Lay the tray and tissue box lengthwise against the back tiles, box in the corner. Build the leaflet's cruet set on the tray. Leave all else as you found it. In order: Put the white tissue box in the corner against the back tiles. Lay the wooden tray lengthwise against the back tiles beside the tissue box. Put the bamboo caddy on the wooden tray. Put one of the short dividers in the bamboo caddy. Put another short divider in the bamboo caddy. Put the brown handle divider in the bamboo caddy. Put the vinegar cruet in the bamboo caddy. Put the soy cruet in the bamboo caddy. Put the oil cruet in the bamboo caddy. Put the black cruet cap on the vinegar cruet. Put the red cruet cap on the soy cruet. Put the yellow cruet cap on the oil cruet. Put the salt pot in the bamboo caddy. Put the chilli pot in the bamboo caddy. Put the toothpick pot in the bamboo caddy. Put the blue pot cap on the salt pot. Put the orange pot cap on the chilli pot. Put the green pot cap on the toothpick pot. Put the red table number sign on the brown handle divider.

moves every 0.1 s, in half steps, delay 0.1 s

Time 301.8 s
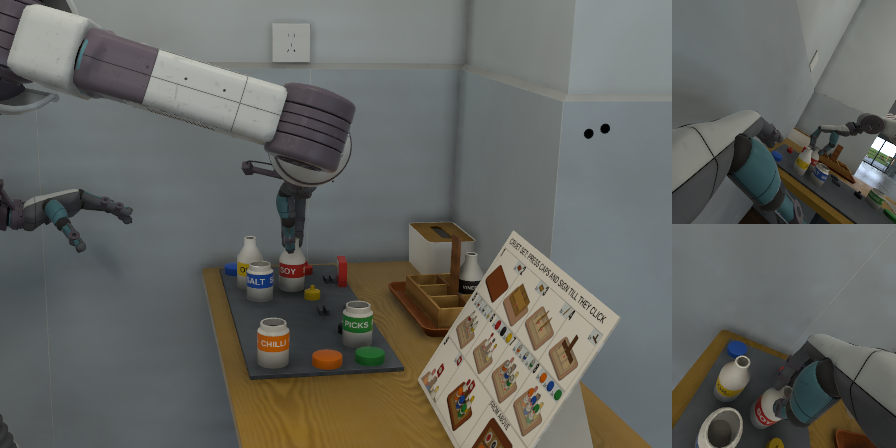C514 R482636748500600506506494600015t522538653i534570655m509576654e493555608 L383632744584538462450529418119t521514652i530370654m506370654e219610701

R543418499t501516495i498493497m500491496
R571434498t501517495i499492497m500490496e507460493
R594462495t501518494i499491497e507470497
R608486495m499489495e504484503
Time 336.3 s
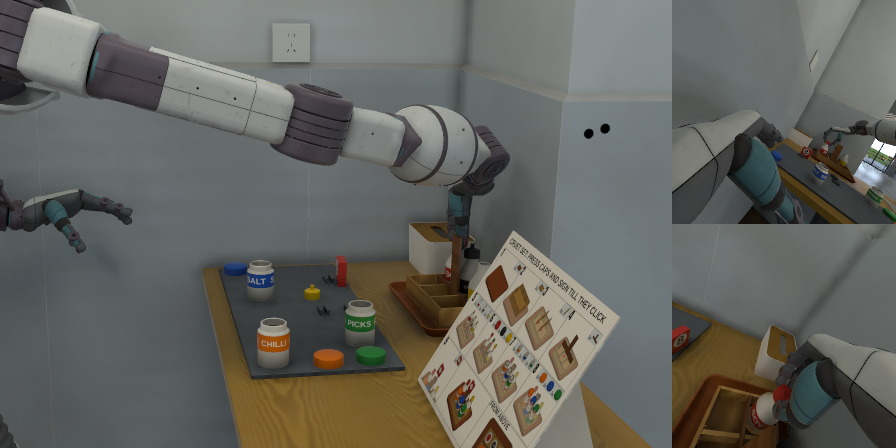C514 R570632746501599511506489599023t521535653i534578654m509580654e493557639 L383632743584538463451529418119t521514652i530370654m506370654e218609702

R500502502484500499500
hold
R500502498
hold
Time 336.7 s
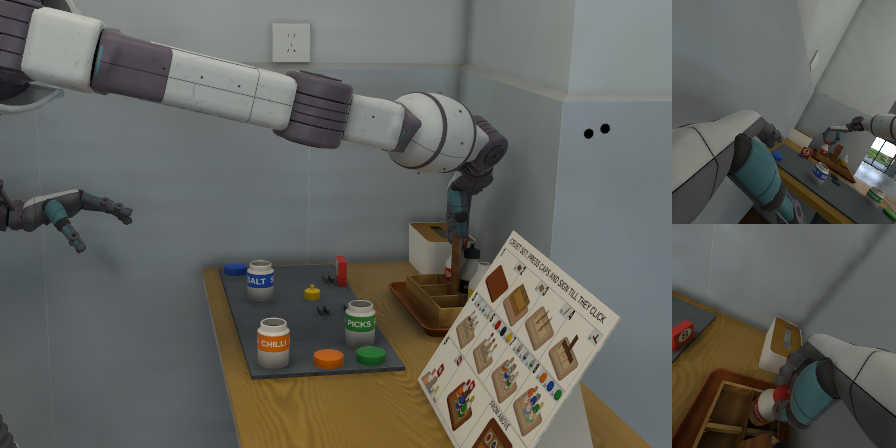C514 R570632747501600500506500600023t521535653i534578654m509580654e493553645 L383632744584538462451529418119t521514652i530370654m506370654e218609702

hold
R500504502t502523493i498489497m500489496
R500508500t504535487i497483494m499483493
R500512500t504536487
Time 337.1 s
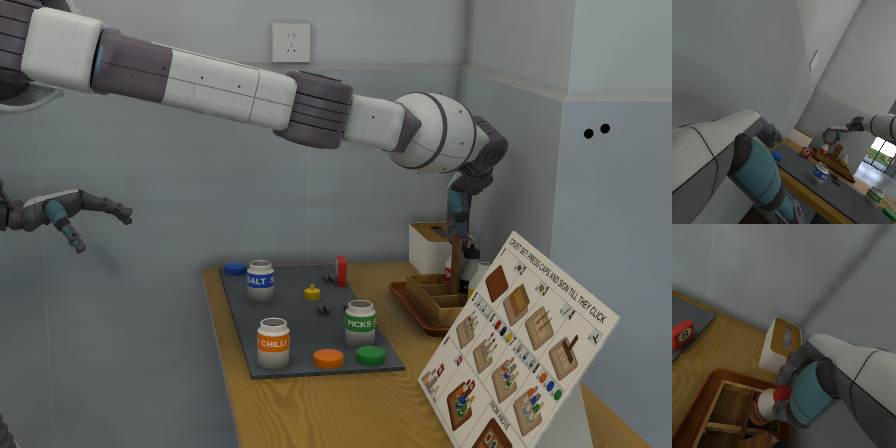C514 R570633747501600500506500600022t521536653i534578654m509580654e493553645 L383632744584538462451529418119t521514652i530370654m506370654e218609702

R500518500m499483493
R500522500m500483493
R500526500
R502530500
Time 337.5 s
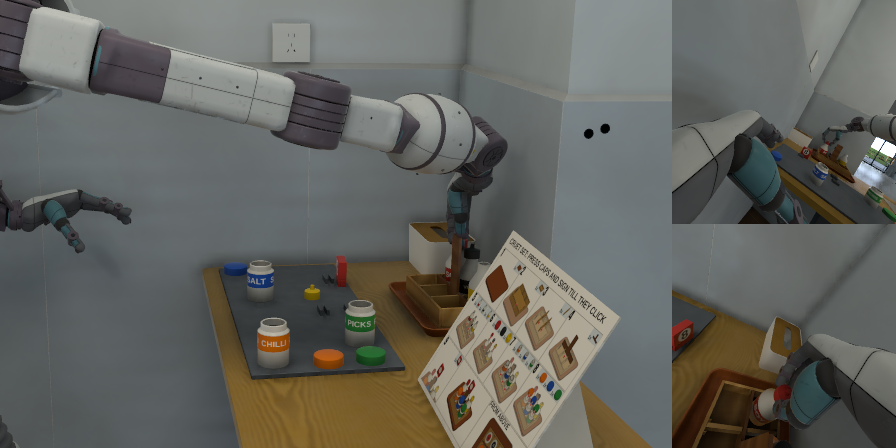C514 R570633747501600500506500600021t521536653i533577654m508579653e493554646 L382632743584538462451529418119t521514652i530370654m506370654e218609702

R502534500
R500540498
R500542498
R502546498
